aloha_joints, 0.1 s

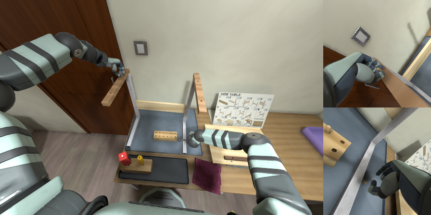R joints 73 27 63 86 41 49 -20, 518 -168 51, 1 0 -100, 95 -31 1, 9, tips 14 24 90, 15 55 91, 5 37 63, -8 34 56. L joints 136 40 47 73 42 -23 -57, 641 284 502, 10 -11 -99, -97 23 -12, 1, tips 14 -32 102, 19 -51 106, 5 -41 103, -8 -36 47. Torso joints 830. Base. Head 6 48. Camera 134 8 821, 67 6 -74, 10 -100 0
[2.369, 0.695, 0.826, 1.273, 0.741, -0.407, -1.003, 0.02, 0.014, -0.032, 0.102, 0.019, -0.051, 0.106, 0.005, -0.041, 0.103, -0.008, -0.036, 0.047, 1.278, 0.475, 1.093, 1.502, 0.723, 0.849, -0.354, 0.11, 0.014, 0.024, 0.090, 0.015, 0.055, 0.091, 0.005, 0.037, 0.063, -0.008, 0.034, 0.056, 0.830, 0.000, 0.000, 0.000, 0.097, 0.835]

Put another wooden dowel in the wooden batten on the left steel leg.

[2.369, 0.695, 0.826, 1.275, 0.741, -0.406, -1.003, 0.18, 0.012, -0.020, 0.104, 0.020, -0.054, 0.106, 0.005, -0.042, 0.103, -0.008, -0.035, 0.048, 1.278, 0.475, 1.094, 1.502, 0.723, 0.848, -0.354, 0.12, 0.014, 0.024, 0.090, 0.015, 0.055, 0.091, 0.006, 0.036, 0.062, -0.008, 0.034, 0.056, 0.830, 0.000, 0.000, 0.000, 0.097, 0.835]
